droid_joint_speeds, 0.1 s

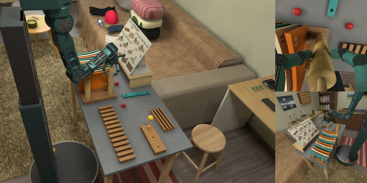R joints -21 5 113 30 -89 138, 394 210 988, 0 -1 -100, -33 -94 1, 40, tips 0 -28 152, 25 15 152, -24 14 152. Torso joints 832. Base. Camera 27 -1074 2014, 31 68 -66, 94 -32 11

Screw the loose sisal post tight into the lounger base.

[0.10, 0.36, -0.49, 0.63, -1.07, -1.61, 0.76, 0.000, 0.000, 0.000, 0.000, 0.000, 0.000, 0.011, -0.003, -0.004, 0.000, 0.000, 0.000, 0.00]
